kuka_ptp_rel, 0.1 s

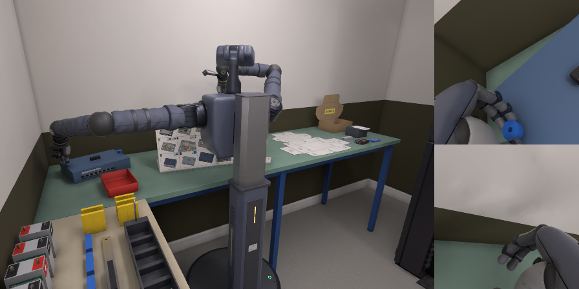R joints 128 36 -96 116 89 -103 104, 464 -143 329, 0 0 -100, 86 -50 0, 30, tips 15 24 124, 24 69 125, 6 69 125, -10 40 66, -21 39 60. L joints 81 101 -93 72 108 -43 -21, 390 729 82, 0 0 -100, -97 -24 0, 17, tips 16 -31 124, 24 -65 125, 6 -62 125, -10 -40 60, -21 -39 54. Torso joints 691. Base. Camera -947 565 547, 86 -42 -31, -44 -90 1

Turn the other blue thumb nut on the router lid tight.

L: PTP_REL {A1 1.30, A2 -2.44, A3 -1.31, A4 -5.99, A5 7.21, A6 -5.75, A7 -13.82}
L: GRIP(2.6)
L: SET_thumb({thumb_x 0.1, thumb_y -3.9, thumb_z -2.0})
L: SET_index({index_x 0.1, index_y 1.0, index_z -1.1})
L: SET_middle({middle_x 0.0, middle_y 0.9, middle_z -1.0})
